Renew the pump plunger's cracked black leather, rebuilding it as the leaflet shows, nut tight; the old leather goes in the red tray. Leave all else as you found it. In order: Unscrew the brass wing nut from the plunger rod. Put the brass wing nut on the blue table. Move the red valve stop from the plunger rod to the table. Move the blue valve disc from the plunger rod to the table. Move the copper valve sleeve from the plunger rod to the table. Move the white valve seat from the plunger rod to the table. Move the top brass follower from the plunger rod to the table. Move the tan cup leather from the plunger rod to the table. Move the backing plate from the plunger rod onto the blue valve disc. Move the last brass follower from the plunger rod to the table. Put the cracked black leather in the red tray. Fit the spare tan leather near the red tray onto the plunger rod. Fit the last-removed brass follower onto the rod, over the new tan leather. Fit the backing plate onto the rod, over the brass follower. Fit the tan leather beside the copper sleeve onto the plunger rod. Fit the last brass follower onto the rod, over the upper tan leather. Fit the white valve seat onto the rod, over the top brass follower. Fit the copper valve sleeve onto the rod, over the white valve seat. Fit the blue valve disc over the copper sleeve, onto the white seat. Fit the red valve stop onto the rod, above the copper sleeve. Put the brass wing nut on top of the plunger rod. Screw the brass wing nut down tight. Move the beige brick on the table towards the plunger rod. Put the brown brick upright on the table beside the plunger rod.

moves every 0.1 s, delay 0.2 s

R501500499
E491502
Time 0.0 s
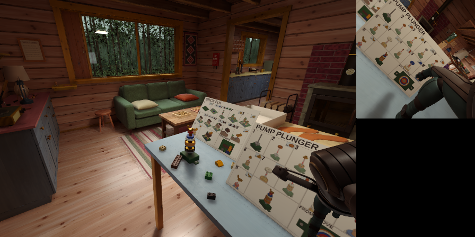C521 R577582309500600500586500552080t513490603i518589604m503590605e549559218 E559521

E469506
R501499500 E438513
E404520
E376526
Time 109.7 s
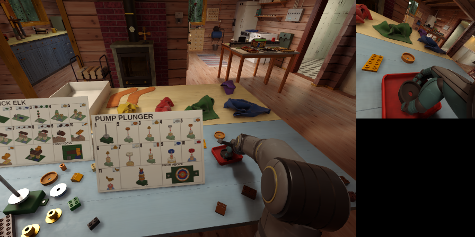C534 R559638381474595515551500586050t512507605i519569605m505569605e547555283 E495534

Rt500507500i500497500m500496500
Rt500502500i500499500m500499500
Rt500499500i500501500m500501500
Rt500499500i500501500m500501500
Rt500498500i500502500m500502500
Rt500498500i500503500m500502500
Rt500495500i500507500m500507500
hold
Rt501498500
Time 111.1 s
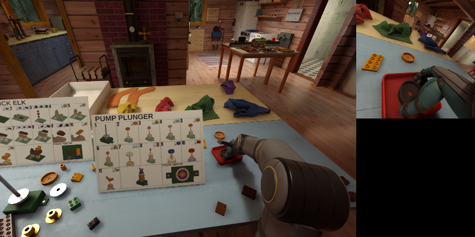C534 R559637381474595515551500586068t513499605i520579605m505579606e547555283 E495534

R502463532500505501500
R502466548500507501500
R503472559500507500500
R503479565500507500500
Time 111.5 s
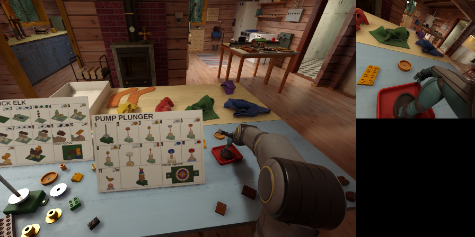C534 R560628387474595516554501584069t513498605i520580605m505580605e546555284 E495534

R502486566501507499500
R502504557501507500500
R501522545501507500500
R501530527501505500500
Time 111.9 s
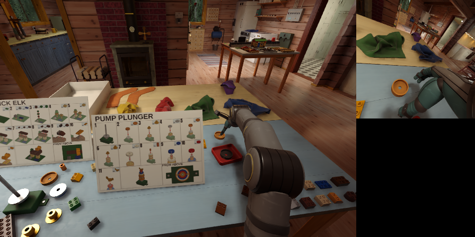C534 R561621410475595518561501579069t513498605i520580605m505580605e546567303 E495534

R500527514
R501516505
R500508501
R500503500
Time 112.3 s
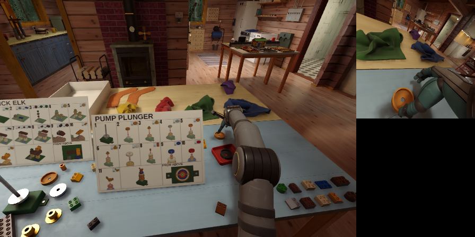C534 R561630417476595520565501576069t513498605i520580605m505580605e546574309 E495534

hold
hold
hold
R498501500
R497503500
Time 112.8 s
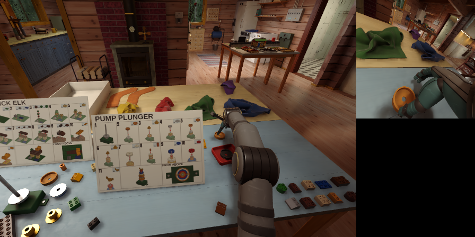C534 R561631417476595520565500576069t513498605i520580605m505580605e545574310 E495534

R496504500500501500500
R496505499
R497510499
R499515499e503503502
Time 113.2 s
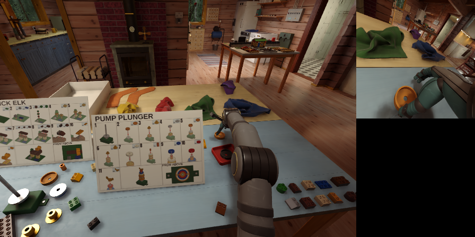C534 R560632417476595520565500576069t513498605i520580605m505580605e545574310 E495534

R500518500e503504503
R501517500
R500513500
R500508500
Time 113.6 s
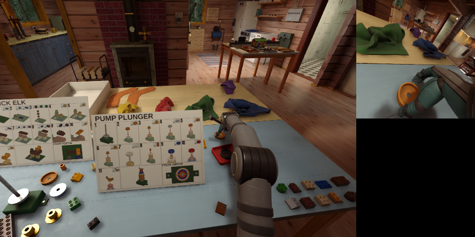C534 R559636417476595520565500576069t513498605i520580605m505580605e545574310 E495534

hold
hold
hold
Rt500505500i500495500m500495500
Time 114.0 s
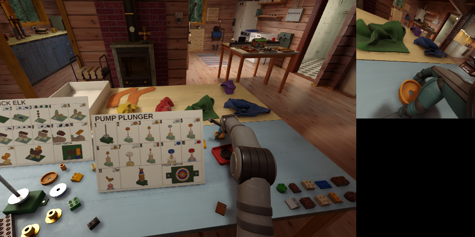C534 R559639417476595520565500576069t513498605i520580605m505580605e545575311 E495534

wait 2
Rt500504500i500495500m500495500
Rt500504500i500495500m500495500
Rt500504500m500495500
Rt500504500i500495500m500495500
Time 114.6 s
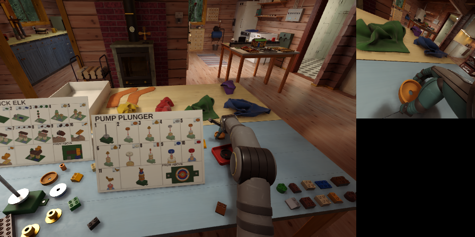C534 R559639417476595520565500576057t513504605i520574605m505574605e545575311 E495534

Rt500501500i500499500m500499500
Rt500505500i500498500m500498499
Rt500510500i500497500m500497499
R501495500t500512500i500496500m500495499
R501485500500499500500t501512499i500494499m500494499
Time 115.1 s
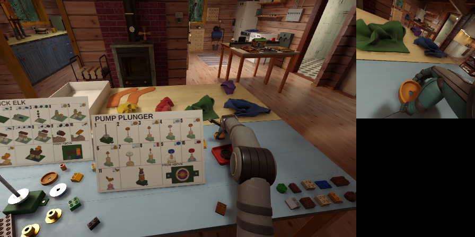C534 R559639417476595520565500576053t513505605i520571605m505571605e545575311 E495534

R500469498500498500500
R500452496500497500500m500493499
R500441491500496500500i499495500
R499435486500496500500
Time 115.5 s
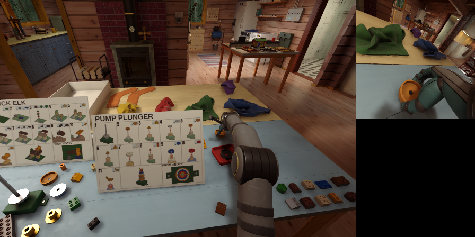C534 R559631416476595520564500577050t513508604i520570605m505570605e546573309 E495534

R499436477500496500500
R497438470500496500500
R497444461500495500500
R496450453499495500500
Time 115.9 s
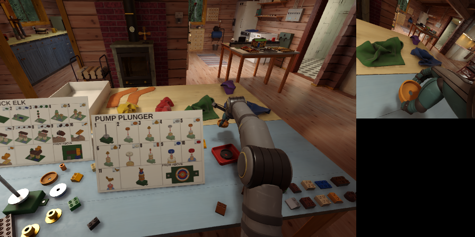C534 R559613412475595519561500579049t513508604i520570605m505570605e546568304 E495534

R493455448499495500500
R490458445499496500500
R485460446499496500500
R481461447499496500500
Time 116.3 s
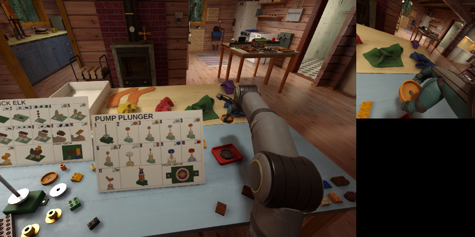C534 R557596396475595518557500582049t513508604i520570605m505570605e545558290 E495534

R476461449499495500500
R472461451500495500500
R467461454500495500500
R464461456499496501500
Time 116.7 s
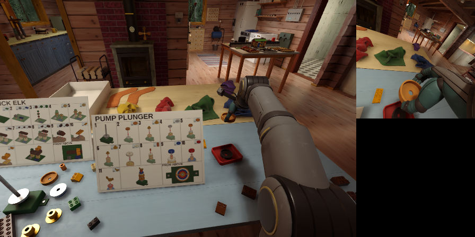C534 R551583379474595517553500585049t513508604i520570605m505570605e540552273 E495534

R461461458499496501500
R459462460499496500500
R460474463499495500500t499510500i500495500m500495500
R463494469500496500500
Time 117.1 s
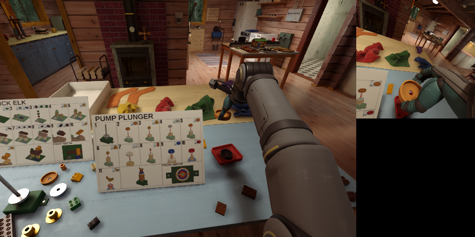C534 R539570364473595515548500588049t513508604i520570605m505570605e536551260 E495534

R473512477499496501500
R483520487
R493517494
R498510499500499500500
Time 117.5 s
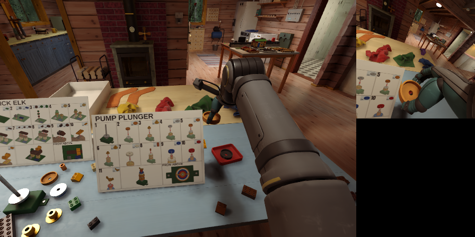C534 R527568354472595514544500590049t512508605i520569605m505570606e533552251 E495534

hold
R501501501
hold
Rt502510499
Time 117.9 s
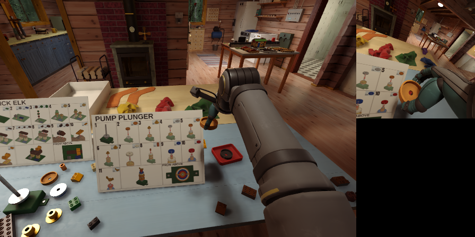C534 R526572353472595513543500590049t512508605i520569605m505570606e532552248 E495534

hold
hold
B500503500
B498510500
B496520500
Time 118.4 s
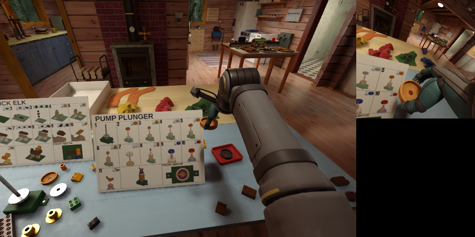C534 R526572353472595513543500590049t513508604i520570605m505570606e532552248 E495534

B493531500
B491542501
B490551501
B489557501
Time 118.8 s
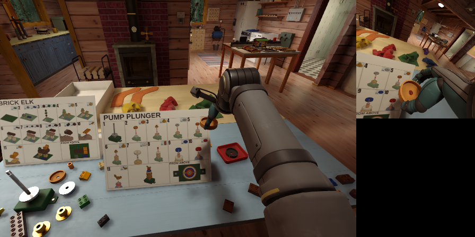C534 R525572351472595513543500590049t513508604i520570605m505570606e532553246 E495534

B488562501
B487565501
B486567500
B486567500
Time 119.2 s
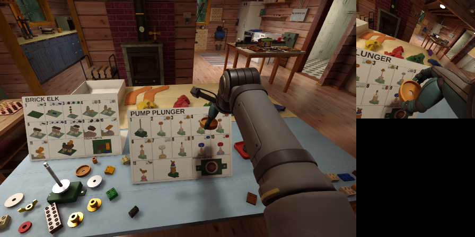C534 R518572351472595513543500590049t513508604i520570605m505570606e528552246 E495534

B487565501
B488560501
B490554501
B491546500
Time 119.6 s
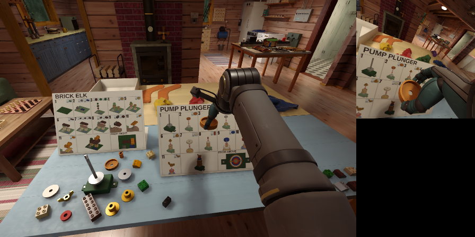C534 R522578351472595513542500591049t513508604i520570605m505570606e532558247 E495534

Rt499510500m500495499 B493537500
B494527500
B496516501
hold
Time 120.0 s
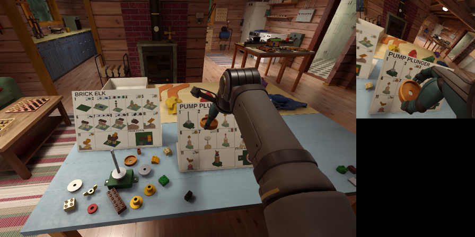C534 R526572353472595514544500590049t513508605i520570605m505570605e533553248 E495534

hold
hold
hold
hold
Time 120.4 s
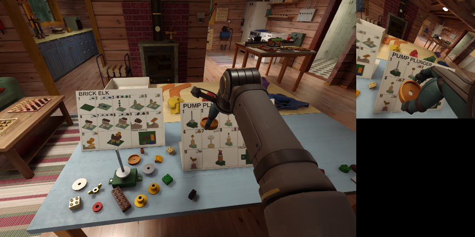C534 R530573355472595513542500591049t512508605i520569605m505570605e537553250 E495534

hold
R500491501500497500500t501510499
R498480501500493500500
R488466501500487500500
R476459500500482500500
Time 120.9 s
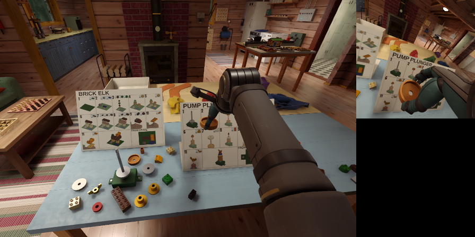C534 R529571355472595513541500591049t512508605i520569605m505570605e537553251 E495534

R460467498500479500500
R447481497500477500500
R439497497500477500500
R436506497500476501500
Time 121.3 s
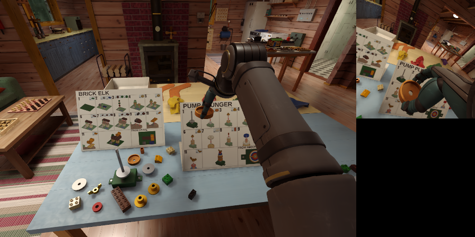C534 R521560355470595507522500598049t512508604i520569605m505570605e539552257 E495534

R435511497500477501500
R435513497500477501500
R434514497500477500500
R434514497500476501500
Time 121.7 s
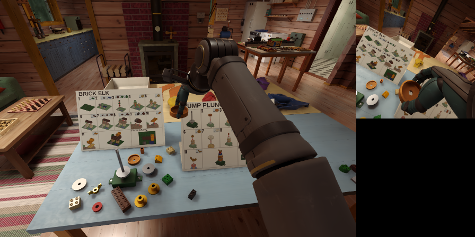C534 R502561353469595500499500600049t512508604i520569605m505570605e539552260 E495534

R435514496500476501500
R435515496500477501500
R436518496500477501500t502510500
R439523497500477500500
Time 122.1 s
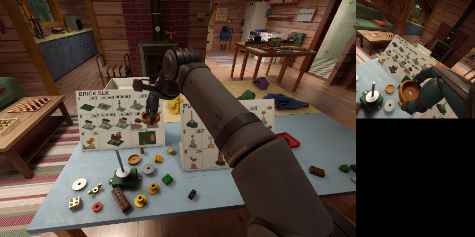C534 R480566352471595491472500596049t513508604i520569605m505570605e538552267 E495534

R445532498500477501500
R453541498500477501500
R466548499500478501500
R478550499500480501500
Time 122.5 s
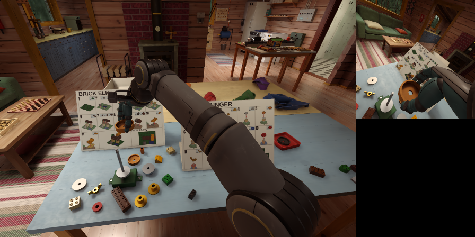C534 R460573350474595484448500585049t514508605i520569605m505570605e535554279 E495534

R490541500500485500500
R496530500500490500500
R499516500
Rt499511499
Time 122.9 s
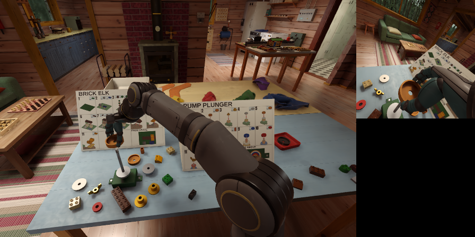C534 R450589349478595478429500571049t514508605i520569605m505570605e533556285 E495534

hold
hold
hold
hold
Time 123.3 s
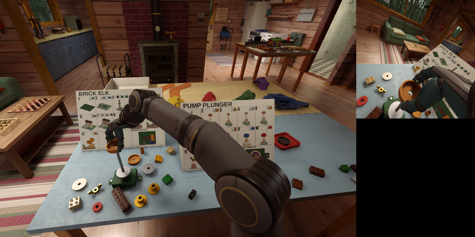C534 R450593349479595477426500568049t513508605i520569605m505570605e533556286 E495534

hold
R502499501
hold
hold
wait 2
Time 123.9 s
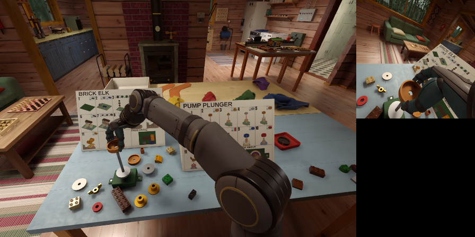C534 R450593349479595477426500568049t513508605i520569605m505570605e533556286 E495534

R500501499
R500503499
R500504499
R500504500
R501504500
R501506501
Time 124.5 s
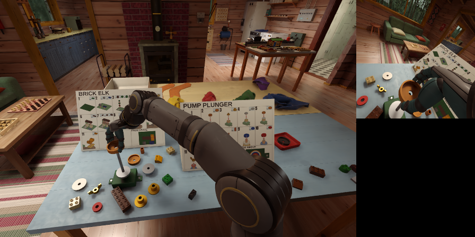C534 R450594349479595477426500568049t513508605i520569605m505570605e533556286 E495534

R501507501
R501507500
hold
R501502500
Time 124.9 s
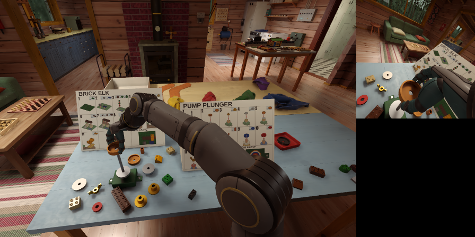C534 R450596349479595477427500568049t513508605i520569605m505570605e533556286 E495534

hold
hold
hold
R501506500t501510499
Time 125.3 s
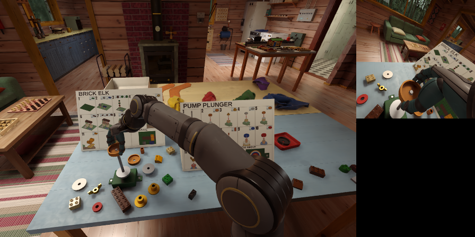C534 R450597349479595477426500568049t513508605i520569605m505570605e533556286 E495534

R501514500
R500526500
R500536500
R500545501
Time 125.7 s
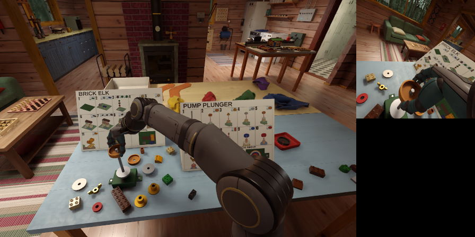C534 R450600349479595477427500568049t513508604i520570605m506570605e534556286 E495534

R501546501
R501545500
R501542500
R501534500
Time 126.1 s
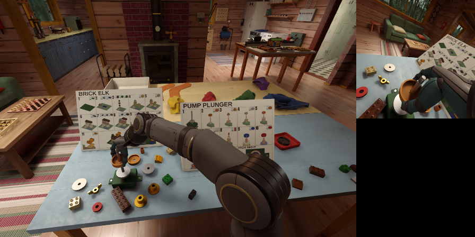C534 R450614349479595477426500568049t513508604i520570605m505570605e534557287 E495534

R501524500
R501514500
R501506500
hold
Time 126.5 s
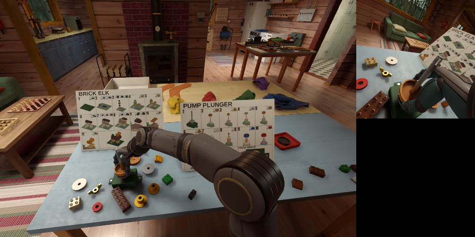C534 R450625349479595477426500568049t513508604i520570605m505570605e533558290 E495534

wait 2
R501500500
hold
R501501500
hold
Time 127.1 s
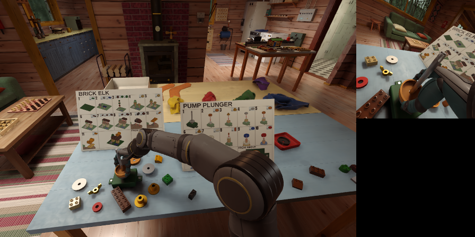C534 R450626349479595477426500568049t513508604i520570605m505570605e533558290 E495534

hold
hold
Rt500507500i499496500m500496500
Rt500502500i500499500m500499500
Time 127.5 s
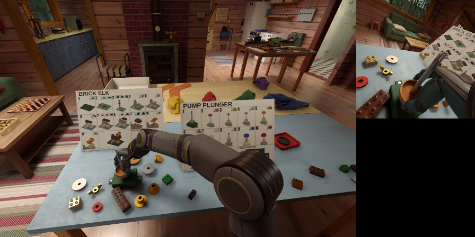C534 R450626349479595477426500568049t513508604i520570605m505570605e533558290 E495534

Rt500499500i500501500m500501500
Rt500499500i500501500m500501500
Rt500498500i500502500m500502500
R500499501t500498500i500502500m500502500
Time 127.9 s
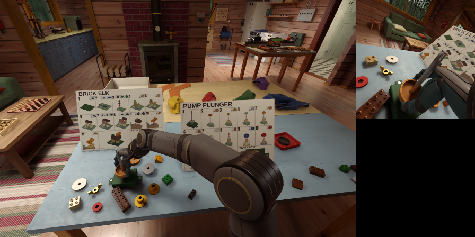C534 R450626349479595477426500568052t513507604i520571605m505572605e533558290 E495534

Rt500494500i500506500m500506500
Rt500492500i500508500m500508500
Rt500494500m500506500
R501500500
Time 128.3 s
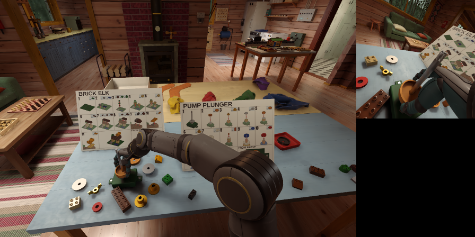C534 R450626349479595477427500568060t513503604i520575605m505576606e533558291 E495534

R501498500t499504500i500497500m500497500
R501490500t500510500i500491500m500491500
R501480500500499500500t500513500i500488500m500489500
R501464500500497500500t500512500i500489500m500488500
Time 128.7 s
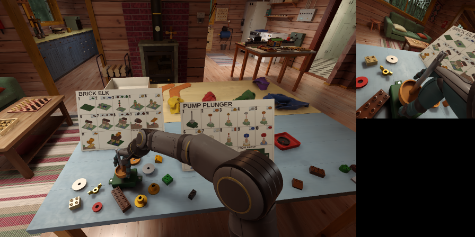C534 R450625349479595477427500568062t513502604i520576605m505577606e533558290 E495534

R502451499500496500500t500502500i500499500m500499500
R503441498500495501500t500506500i500498500m500497499
R505437496500494501500t500503500i500496500m500496500
R508436493500494500500
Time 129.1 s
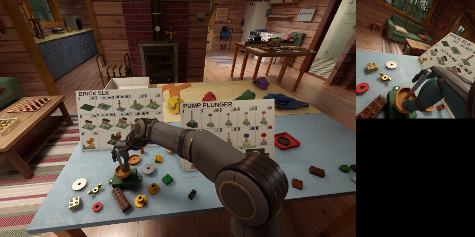C534 R450614349480595477424500566045t513511605i520568606m505569606e534557288 E495534

R513439488500494500500t499500500i500499500m500499500
R522456478500494500500t500506499i500498499m500498499
R530477469500494500500t500501500i500499500m500499500
R533505465499494500500t500503500i500497500m500497500
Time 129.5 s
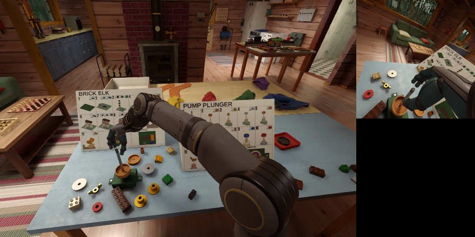C534 R453593346481595476420500560038t513514605i520565606m505565605e535556285 E495534

R532527466499494500500t500499500i500499500m500499500
R528544470499494500500
R525553475500494500500t500499500
R519558481500494500500
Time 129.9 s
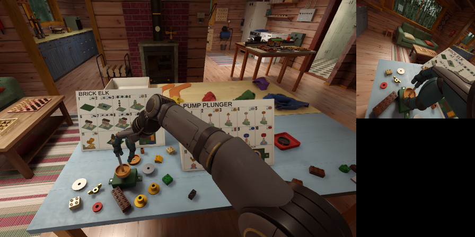C534 R463595335483595474416500555033t513516604i520563605m505563605e537552271 E495534

R515561487500494500500
R509559491500494499500
R506554495500495499500
R503542497
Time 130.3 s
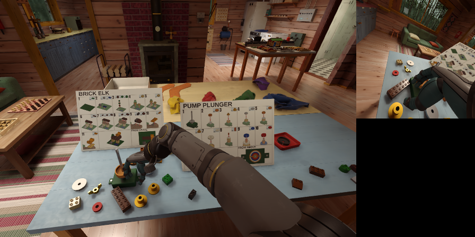C534 R469614328484595473413499549034t513516604i520563605m505563605e537552264 E495534

R502529499500498500500
R501516500
hold
hold
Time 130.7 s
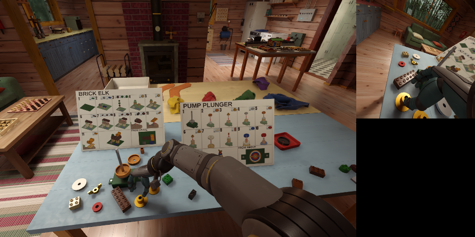C534 R470628327486595473411500545034t513516604i520563605m505563605e537552269 E495534

hold
hold
R500510501
R500519501
R500524500
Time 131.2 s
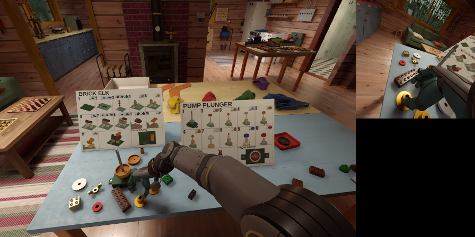C534 R470629327486595473411500545034t513516604i520563605m505563605e537552270 E495534

R501521500
R501514500
R501508501
hold
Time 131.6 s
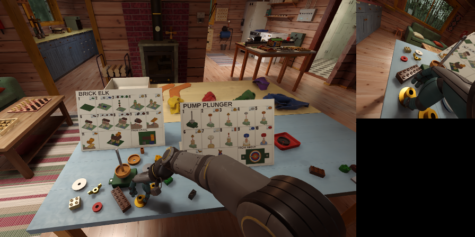C534 R470636327486595472411500545034t513516604i520563605m505563605e537553273 E495534

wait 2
Rt500505500i500496500m500496500
hold
Ri500496500m500496500
Rt500504500i500496500m500496500
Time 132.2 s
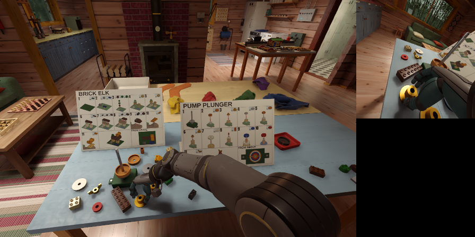C534 R470638327486595473411500545033t513516604i520562605m505562605e537553275 E495534

Rt500504500i500496500m500496500
Ri500496500m500496500
Rt500504500i500496500m500496500
Rt500499500i500496500m500496500
